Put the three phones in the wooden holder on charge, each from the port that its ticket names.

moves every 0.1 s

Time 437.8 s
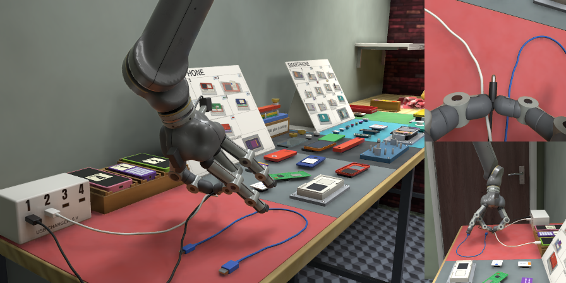C513 R505570446535586538586486452001t500484659i530599674m500508662r470602673e532427426

R487499517499465496500t500517489m500474481r500498501
R487500517500465496500m500473480r500500499
R487500517500465497500r500501499
R487500517500465497500r500498500e512496512
R487501519501465497500t500518488r500496502e513497514
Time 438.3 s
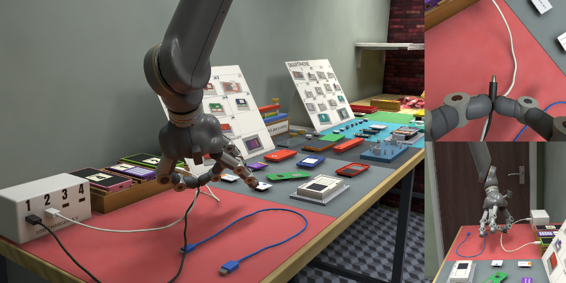C513 R496570457508585553595478522001t500484659i530595676m500508662r470601673e537425431

R486501521502466497500e514498515
R484501522502467498500r500495502e516500517
R481502524502468498500e517502519
R481505525502474499500
R481509523501483500500
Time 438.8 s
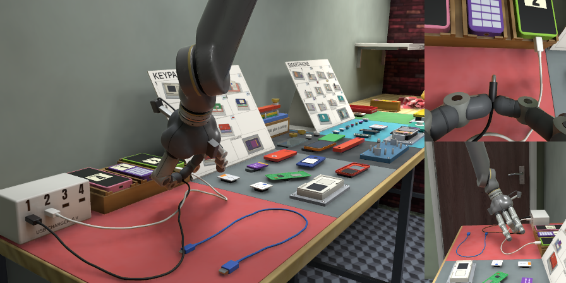C513 R486571469480583552565471570001t500484659i530595676m500508662r470594676e544426440

R483509518500492500500
R486506512500497501500
R492503506
R498501503t500515490i500498500m500477484r500499501
Rt500511493i500496501m500482489r500496502
